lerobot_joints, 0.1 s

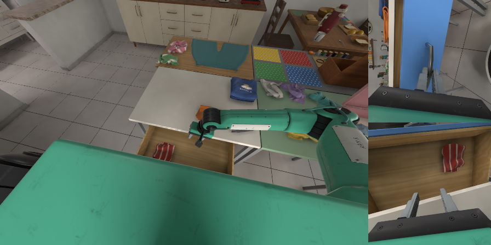R joints 71 25 -101 117 -116 67 96, 407 14 893, 1 24 -97, 0 97 24, 50. L joints 9 29 -109 105 -63 -89 18, 199 64 719, 87 -15 -46, -46 5 -89, 12. Torso joints 726. Base. Head 12 58. Camera 121 15 1502, 52 11 -85, 21 -98 0
{"right_j1.pos": 70.8, "right_j2.pos": 25.0, "right_j3.pos": -101.2, "right_j4.pos": 116.8, "right_j5.pos": -116.5, "right_j6.pos": 67.5, "right_j7.pos": 96.2, "right_grip.pos": 45, "left_j1.pos": 8.7, "left_j2.pos": 29.5, "left_j3.pos": -109.2, "left_j4.pos": 105.4, "left_j5.pos": -62.7, "left_j6.pos": -89.5, "left_j7.pos": 18.2, "left_grip.pos": 10, "t1.pos": 726.0, "forward.pos": 0.0, "left.pos": 0.0, "turn_left.pos": 0.0, "pan.pos": 11.9, "tilt.pos": 58.0}

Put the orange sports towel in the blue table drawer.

{"right_j1.pos": 73.8, "right_j2.pos": 27.3, "right_j3.pos": -100.1, "right_j4.pos": 114.3, "right_j5.pos": -110.7, "right_j6.pos": 69.6, "right_j7.pos": 90.3, "right_grip.pos": 45, "left_j1.pos": 8.7, "left_j2.pos": 29.4, "left_j3.pos": -109.3, "left_j4.pos": 105.5, "left_j5.pos": -62.4, "left_j6.pos": -89.3, "left_j7.pos": 17.7, "left_grip.pos": 0, "t1.pos": 725.9, "forward.pos": 0.2, "left.pos": -0.1, "turn_left.pos": 0.0, "pan.pos": 11.9, "tilt.pos": 58.0}
